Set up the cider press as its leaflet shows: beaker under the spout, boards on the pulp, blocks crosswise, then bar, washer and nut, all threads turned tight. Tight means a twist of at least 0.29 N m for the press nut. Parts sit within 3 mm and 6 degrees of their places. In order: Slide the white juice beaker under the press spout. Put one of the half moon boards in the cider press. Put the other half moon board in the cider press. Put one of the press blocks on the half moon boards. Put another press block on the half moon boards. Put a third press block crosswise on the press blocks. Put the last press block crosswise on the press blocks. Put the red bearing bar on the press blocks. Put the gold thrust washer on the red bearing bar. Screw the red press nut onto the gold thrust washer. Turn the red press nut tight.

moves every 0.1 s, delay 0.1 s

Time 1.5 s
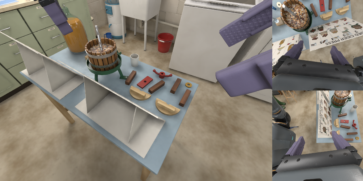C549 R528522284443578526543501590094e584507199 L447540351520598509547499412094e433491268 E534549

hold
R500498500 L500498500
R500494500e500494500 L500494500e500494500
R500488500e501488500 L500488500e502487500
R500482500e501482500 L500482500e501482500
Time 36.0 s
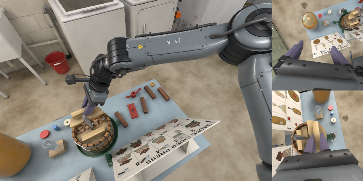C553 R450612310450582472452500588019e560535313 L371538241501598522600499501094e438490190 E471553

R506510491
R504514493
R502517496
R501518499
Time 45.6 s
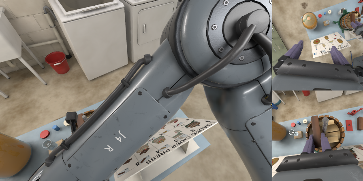C553 R452617291469576557588500548025e520520284 L371538241501598522600499501094e438490190 E471553

hold
hold
hold
R503488495
R506474491e513482492
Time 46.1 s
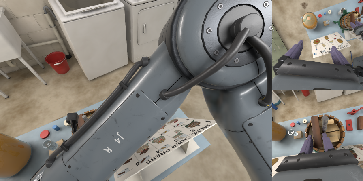C553 R452617290469576557588500548035e521518283 L371538241501598522600499501094e438490190 E471553

R509465498e522470485
R512461507500501500500e530470489
R514461519499503500500e534479502
R517466529499503499503e536487510
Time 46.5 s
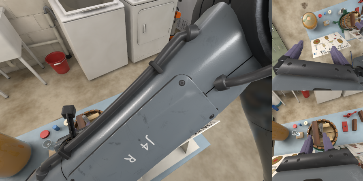C553 R457601291469576558588500547035e534507280 L371538241501598522600499501094e438490190 E471553

R525478534499504499500e537493515
R534492533499504499505e538498518
R539503530499504499500e537502519
R541511527499504500507e535506519
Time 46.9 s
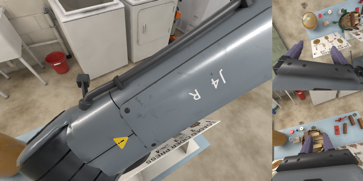C553 R469593306474577558591500541037e551506288 L371538241501598522600499501094e438490189 E471553

R541518525499504500500e533508519
R541521523499503499500e531510518
R540523522499503499500e529512517
R539525521500503500503
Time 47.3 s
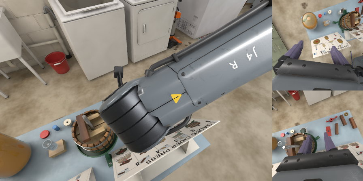C553 R488601317477578558593500537042e565510296 L371538241501598522600499501094e438490190 E471553

R536529521500504500500
R533533521499504499500
R529536521499503499500e521530521
R526538521499503500500e521536523
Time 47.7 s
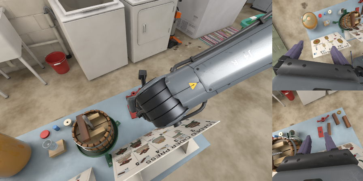C553 R503615326481579558595500532045e576521305 L371538241501598522600499501094e438490189 E471553

R522540520499504500500e518542524
R517542520499504500503e515545522
R513545519499503500500e513548519
R510546518500503500500e511549516
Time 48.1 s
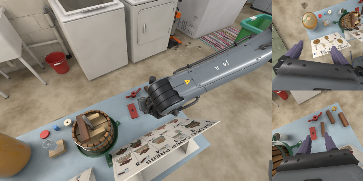C553 R512634335484580558596500526045e583541315 L371538241501598522600499501094e438490190 E471553

R506547517500503500500e507548513
R503545515499503500503e506545509
R501536513e504533505
R500526509500501500500e499520503
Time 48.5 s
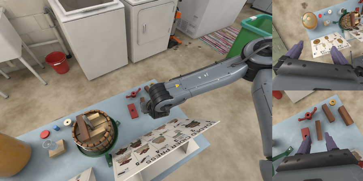C553 R515654343487581557598500522048e586560319 L371538241501598522600499501094e438490190 E471553

R500513505500501500500
hold
hold
hold
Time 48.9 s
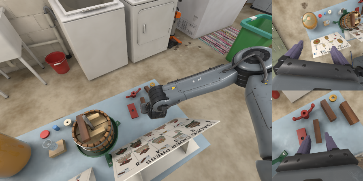C553 R515659345488581557598500521048e585562320 L371538241501598522600499501094e438490190 E471553

hold
hold
R499510503
R498520505
R497524505
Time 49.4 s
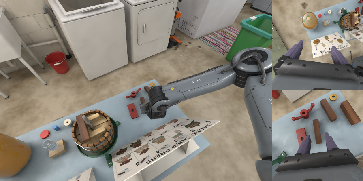C553 R515664346488581557598500521048e584565320 L371538241501598522600499501094e438490190 E471553

R497523505e498518501
R498519503e501518501
R500514501e503514501
R500508501
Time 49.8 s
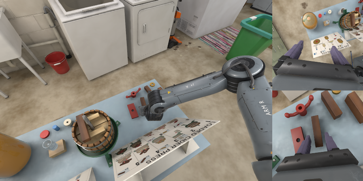C553 R514672347488581557598500521048e584572320 L371538241501598522600499501094e438490190 E471553

hold
hold
R500500499500500500460
R500500499500500500460
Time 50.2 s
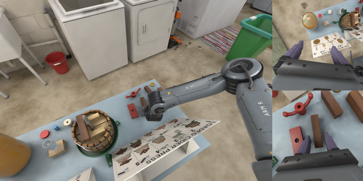C553 R514673347488581557598500521048e584572320 L371538241501598522600499501094e438490190 E471553

R500500500500500500460
hold
R500500500500500500460
R500500500500500500469
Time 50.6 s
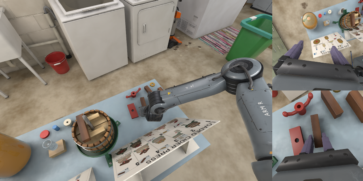C553 R514673347488581557598500521026e584572320 L371538241501598522600499501094e438490190 E471553

hold
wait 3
R499485499
R497469497500499500500
R491461492500498500500
